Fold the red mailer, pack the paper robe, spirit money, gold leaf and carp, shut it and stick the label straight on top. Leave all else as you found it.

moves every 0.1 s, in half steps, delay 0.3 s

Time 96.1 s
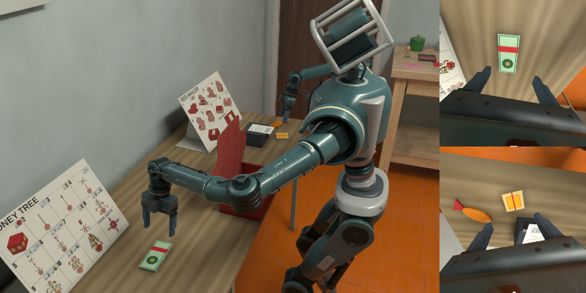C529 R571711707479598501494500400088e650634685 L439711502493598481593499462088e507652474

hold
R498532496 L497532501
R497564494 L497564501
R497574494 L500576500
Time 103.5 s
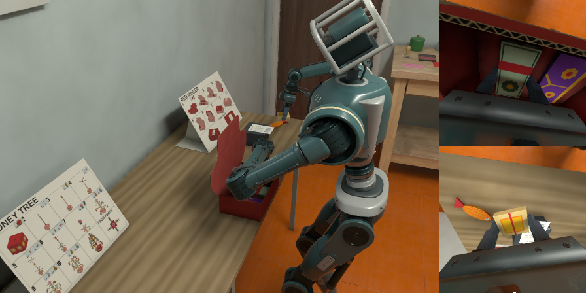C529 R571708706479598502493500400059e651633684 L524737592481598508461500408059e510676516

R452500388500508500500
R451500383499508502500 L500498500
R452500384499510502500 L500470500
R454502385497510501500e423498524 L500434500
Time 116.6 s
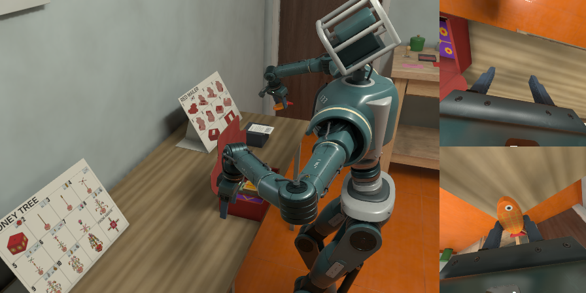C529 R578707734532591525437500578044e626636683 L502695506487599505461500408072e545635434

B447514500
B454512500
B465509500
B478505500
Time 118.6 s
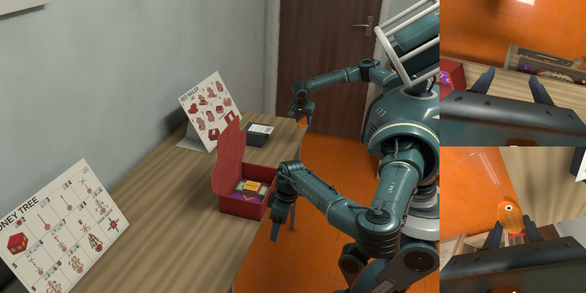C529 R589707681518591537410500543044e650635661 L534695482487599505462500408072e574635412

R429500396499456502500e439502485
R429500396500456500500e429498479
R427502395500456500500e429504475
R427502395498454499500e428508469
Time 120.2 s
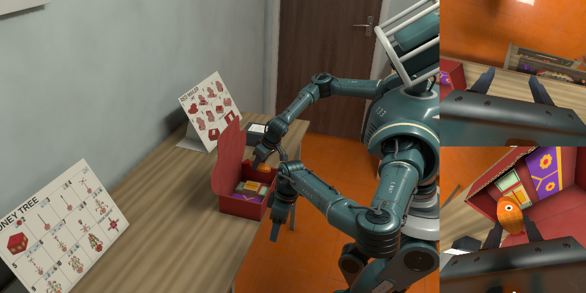C529 R525708587468591525440500420044e592640625 L534695482487599505462500408072e574635412

R488500481
hold
hold
R500500500
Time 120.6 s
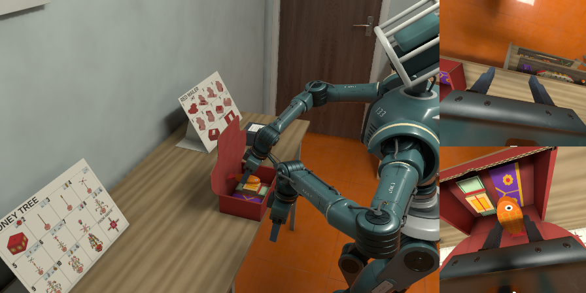C529 R514708570463591516461500408044e586641614 L534695482487599505462500408072e574635412

hold
R500516500
R500542500
R500562500
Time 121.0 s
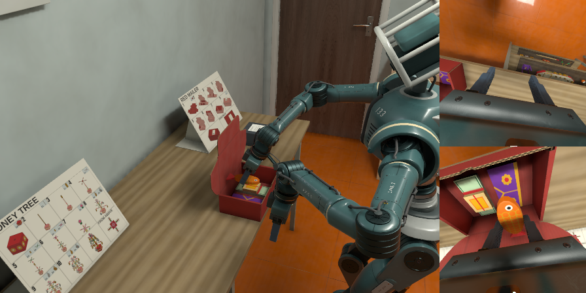C529 R514708570463591516461500408044e586641614 L534695482487599505462500408072e574635412

R500566500
R502568501e502532485
R502568501e501532482
R500556500e504528486
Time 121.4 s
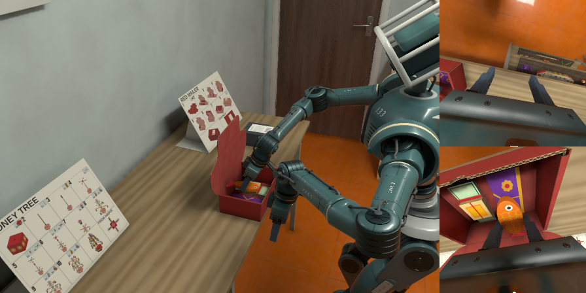C529 R514720570463591516461500408044e587648611 L534695482487599505462500408072e574635412

R500536500
R500518500
hold
hold
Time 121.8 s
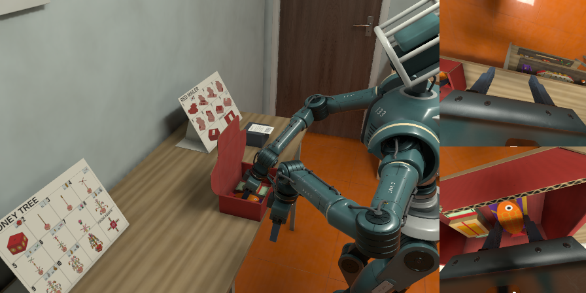C529 R514732571463591516461500408044e587654608 L534695482487599505462500408072e574635412

hold
R500500500e505508503
Re512530503
Re519542504
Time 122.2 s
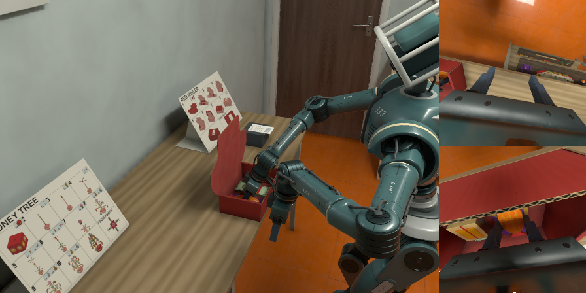C529 R514733570463591516461500408044e587655608 L534695482487599505462500408072e574635412

Re519548499
R500500500e521548496
Re521546492
Re520544489
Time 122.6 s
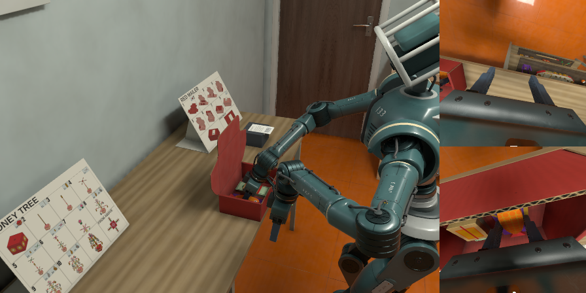C529 R514733570463592515461500408044e591663608 L534695482487599505462500408072e574635412

Re521542484
Re520540482
hold
hold
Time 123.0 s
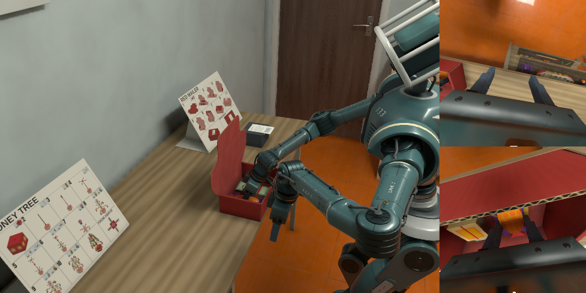C529 R514733570463592515461500408044e595672606 L534695482487599505462500408072e574635412

hold
R500500500500500500514 L485476549500506507460
L469452600501512514460
R500502500 L462444619502514517460
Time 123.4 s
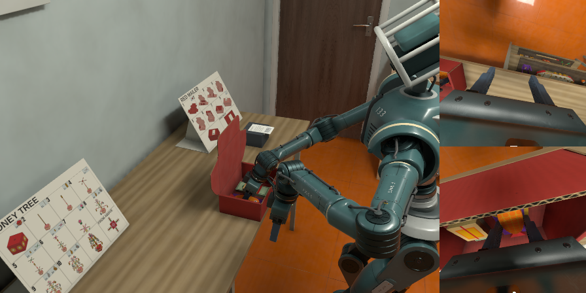C529 R514733570463591516461500408044e597675604 L534695482487599505462500408072e574635412

R500496500 L464446616502514517460
R501472498 L467446615502514517467
R500442500 L466446617502514517500e427496601
R499410502 L464444616503516518500e439486603
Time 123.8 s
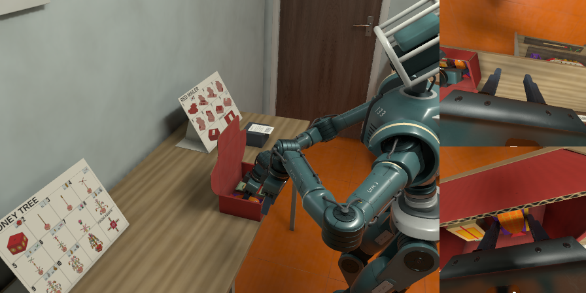C529 R514732570463591516461500408058e597675604 L527684506476597508453496412039e555642428

R501390505500496500500 L465444614503516518500
R507398523499482502500 L467444615502514517500
R515420546498466503500 L466444617502514517500
R518438564498454503500 L464446616503516515500
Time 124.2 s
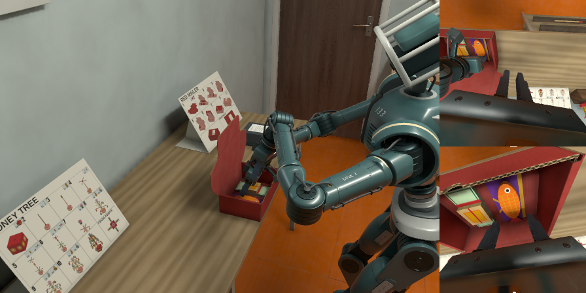C529 R515714571462591515462500407058e594669609 L519672531465593513444490418015e541640452

R522450569499450506500 L459450613500516512500
R522456569496448507500 L448458604495518501500
R523460567497450505500 L443466594489520491500
R519466555498460503500 L447476574488518486500
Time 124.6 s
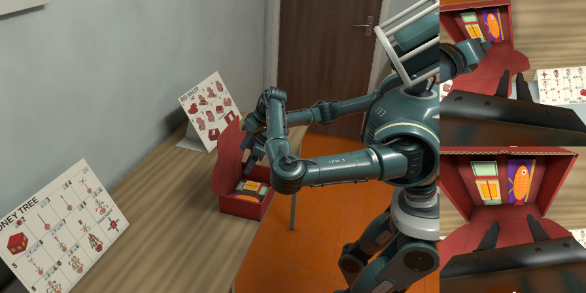C529 R519699583456590501493498400058e602665627 L511660557458589517436484425015e536635476

R515472541498468503500 L454484554489514487500
R514476536498472503500 L458488545490512489500
R517474542498468503500 L467492536492510490500
R520466556498458503500 L482496519
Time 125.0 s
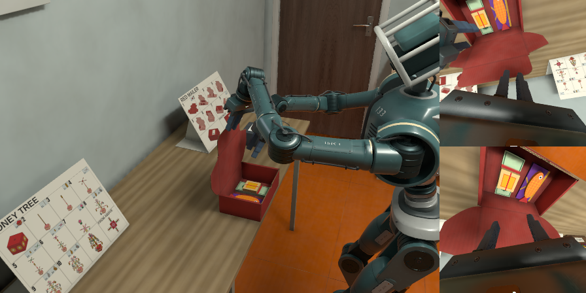C529 R523691595455588484525496403058e612661639 L500654574468594514425484435015e539627499

R524460565497452505500
R528456567497450505500
R528456570499448506500 L498502499500500500500
R528456570499448506500
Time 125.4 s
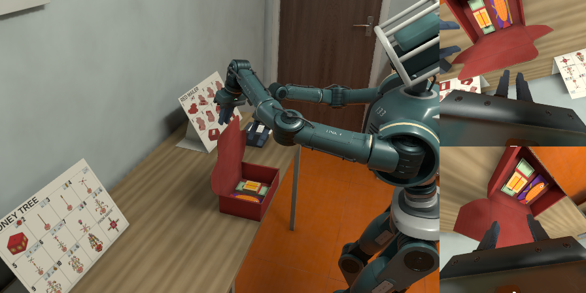C529 R528684607459586469554495416058e619658646 L496653580473596512422485439015e542623509

R521460570497448505500
R504462572497450505500
R479472564497458505500
R450492542500478504500 L498500499
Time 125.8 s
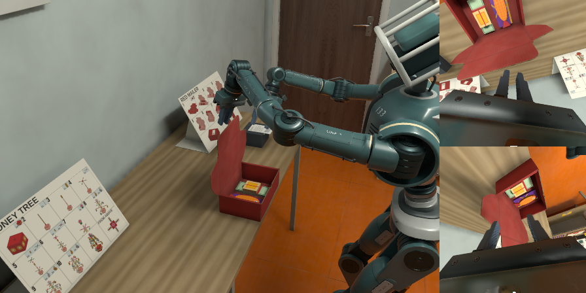C529 R534674623471583453582497443058e621652650 L496653580473596511422485439015e542623509

R429506523503494502500
R437510512
R469506505
hold
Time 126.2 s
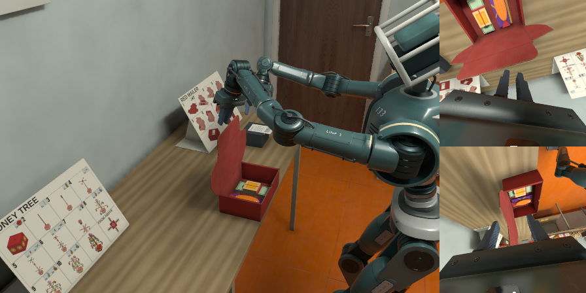C529 R524670633478581446592499460058e607643642 L496653579473596511422485439015e542623509

hold
hold
hold
hold
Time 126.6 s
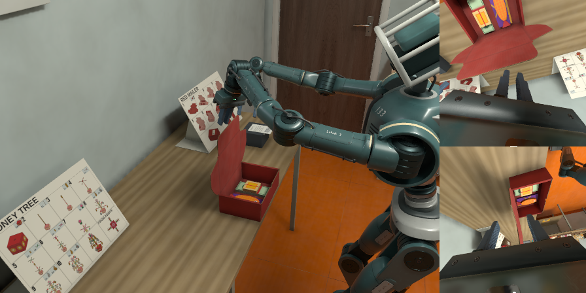C529 R521671634478582447592499460058e602641638 L496653579473596511422485439015e542623509

R497502501 L498500499
hold
L497500501
hold
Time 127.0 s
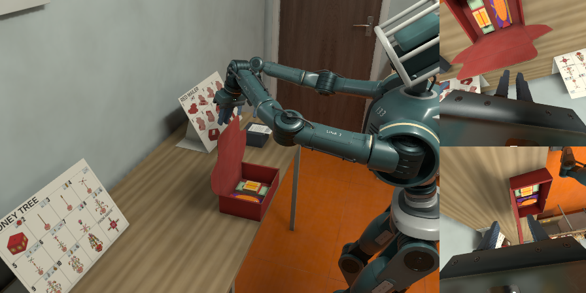C529 R520671634478582447592499460058e602641638 L496653579473596512422485439015e542623509

hold
R500500500500500500477 L501510498
L504522498
L509528496
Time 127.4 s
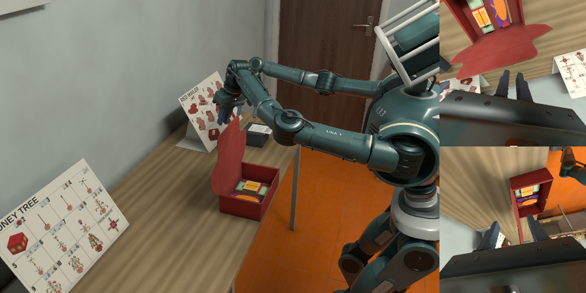C529 R520671634478582448592499460058e602640638 L496653580473596512422485439015e543623509

L517528494e490512478
L528530488e488518465
L535528484
L538532483
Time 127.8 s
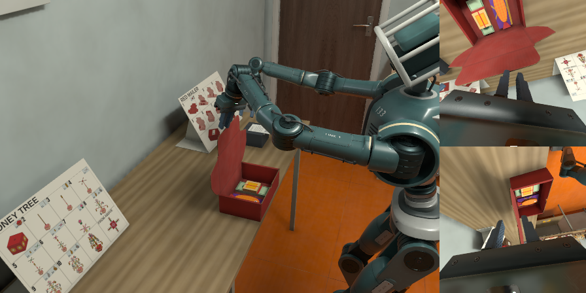C529 R520671634478582448592499460035e602640638 L498658579473596511422485439015e541626505

L538544483
L532560484
R495504501500500500500 L525572489
L517566491
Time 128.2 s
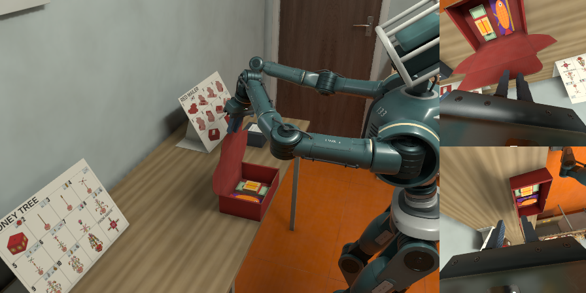C529 R521671633477582448592500460035e602640638 L506661575470595513422484439016e538630498

L516556493
L512556495
L506550497
L510508494
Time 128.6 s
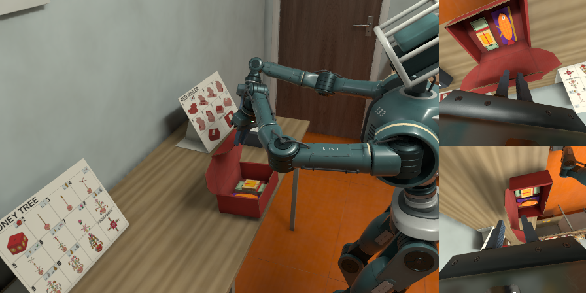C529 R520671633477582448592500460035e602641638 L511674573472595512422485439016e538637494

L518460490
L515432483e495466488
L503426476e495456485
L490420469
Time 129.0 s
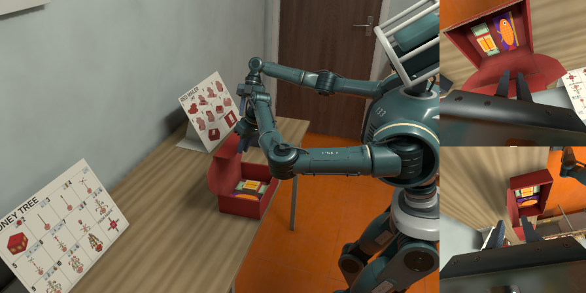C529 R520671634477582448592500460035e602641638 L514675571473595512422485439015e537639492

L485422466
L490452478
L495486492
hold
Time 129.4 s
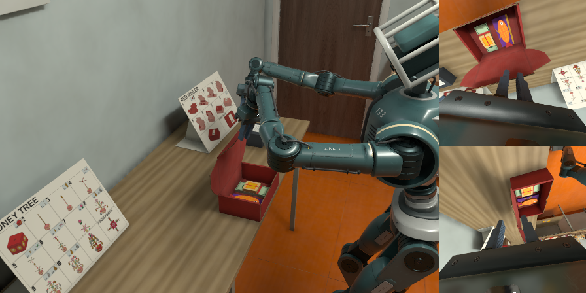C529 R520671634477582448592500460035e602641638 L513658565473596512422485439015e536630488

hold
L479512488508520498520
L459522476515540495500
L451528469517548494500
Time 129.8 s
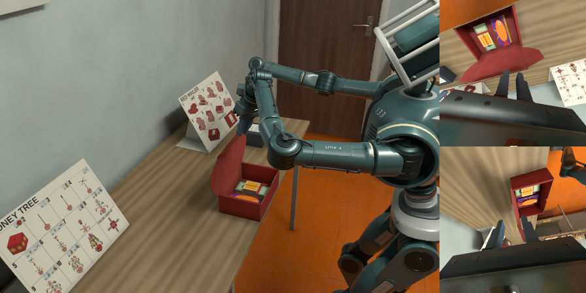C529 R520671634477582448592500460035e602641638 L512656564473596511422485439015e536629488

L453528470516548496500
R502500501 L454526471516548496500
R500502500 L454524471517548494500
R496512491 L454526468517548494500
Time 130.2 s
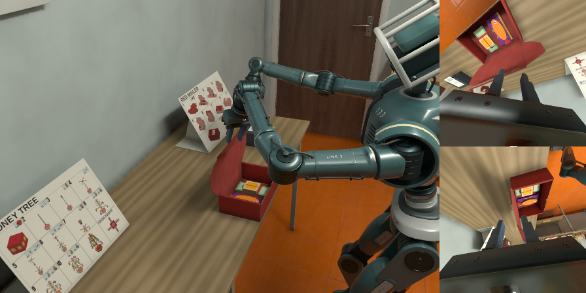C529 R520671633477582448592500460035e602641638 L503661558484594530406495467035e536636475

R492522482499498497500 L454526468518548497500
R492528479 L455526469516548496500
R492530479 L455526469516548496500
R493532480 L462534478515544497500
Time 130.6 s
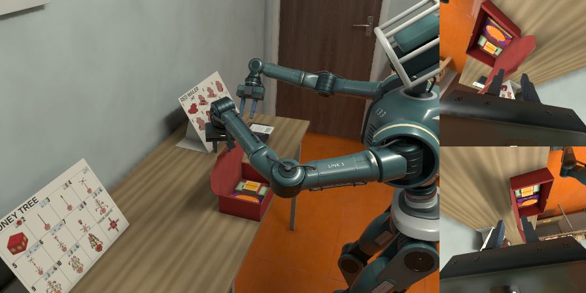C529 R519674632478582447592499460035e601642637 L493667551503589546400501504035e537641471

R493530480 L472542488513538498500
R492528482 L492550509507522500500
R492530482 L510554527502508501500
R493530480e497510494 L515558534
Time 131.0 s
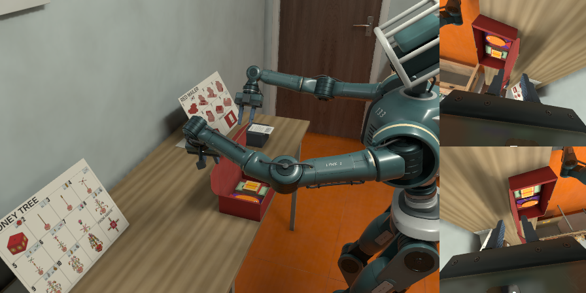C529 R518681627479582447592498461035e601646635 L484674547522582552407502536035e536641481

R492528482e497506494 L513554533
R494516490 L508534521
R499506497 L503510506
hold
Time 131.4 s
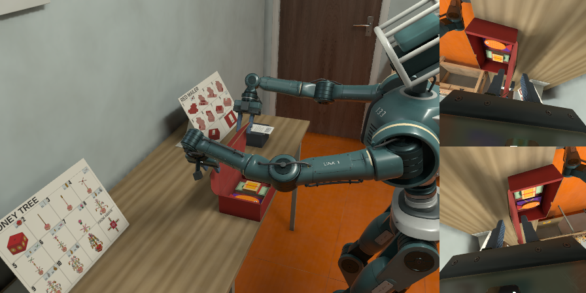C529 R516687623479582447592498461035e600648634 L487686553524582552408502540035e538646485

hold
hold
hold
R500500500500500500464 L500500500500500500464
hold
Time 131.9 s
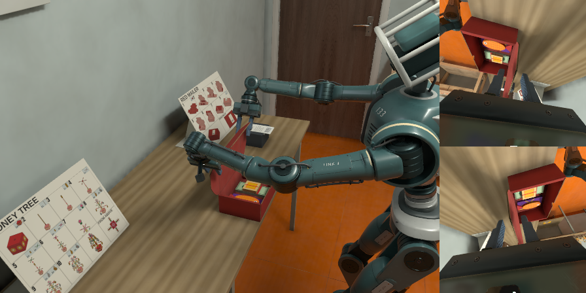C529 R516688622479582447592498461035e600649634 L487688554524582552408502540035e538647485

hold
hold
hold
hold
hold
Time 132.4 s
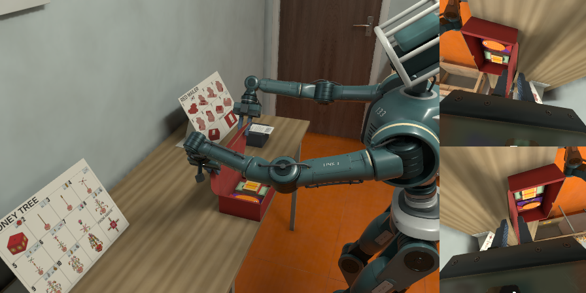C529 R516688622479582447592498461012e600649634 L487688554524582552408502540012e538647485

hold
L500500500
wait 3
R501500498500510500500 L503500499500488500500
R508500495501530503500 L510500499501468503500e500524433
R513500489501544503500 L515500497501456503500
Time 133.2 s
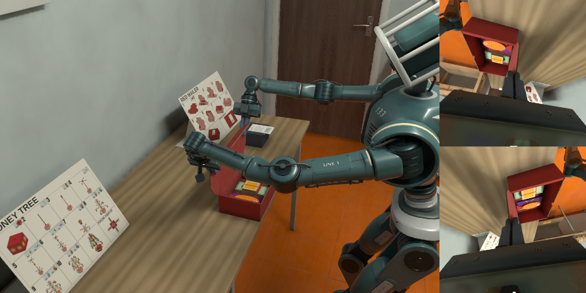C529 R516688622479582447592498461002e600649634 L487688554524582552408502539002e538647486

R514500488499550502500 L520500498502452501500
R513500487499550502500 L518500501502452501500
R511500485498548503500 L520500502502452501500
R510500483500546504500 L520500505503452502500
